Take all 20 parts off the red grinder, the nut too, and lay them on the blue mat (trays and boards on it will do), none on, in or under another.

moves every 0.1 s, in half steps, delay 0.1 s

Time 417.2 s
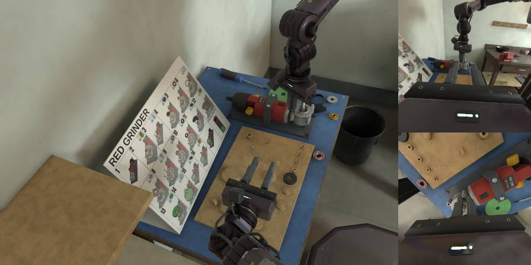C549 R550702441500600500439500579008e603600482 L519673370543500590590500457030e536615262

R465462567491518513500
R447490594487524516500
R442516605488526517500
R443540603490526519500
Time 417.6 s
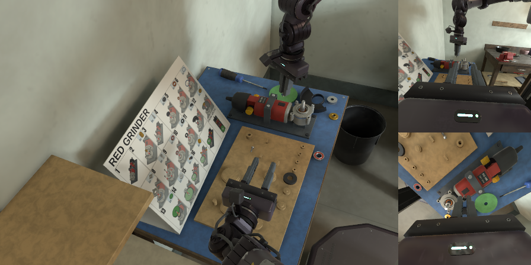C549 R541696456490599494451500587008e612599486 L520673370543500590590500457030e536615262

R447558594492524518500
R460572572494518516500
R478582543497512511500e483538488
R490574519500506506500e476534485
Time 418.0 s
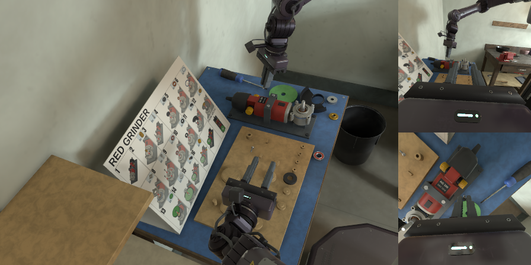C549 R531708473478597491464501593008e613605486 L519673370543500590590500457030e536615262

R497554505
R502536500
R506526499
R510518499501500496500
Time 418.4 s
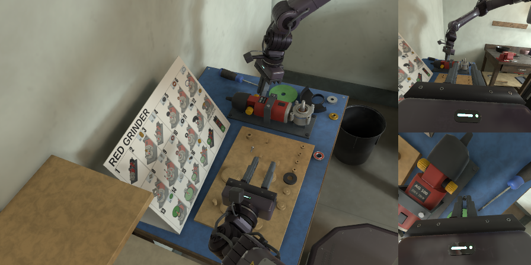C549 R530721476476597491467500594008e609611483 L519673370543500590590500457030e536615262

R513512503505500488500
R513510503509500479500
R513514503510500473500
R506510500509500477500
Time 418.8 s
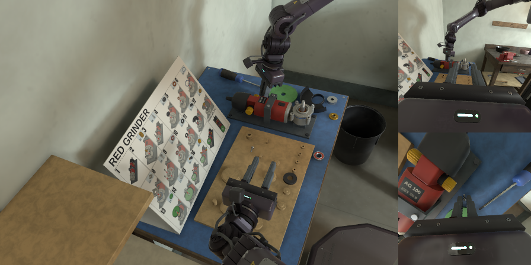C549 R532724477484599495467500594009e604612481 L520673370543500590590500457030e536615262

hold
hold
hold
hold
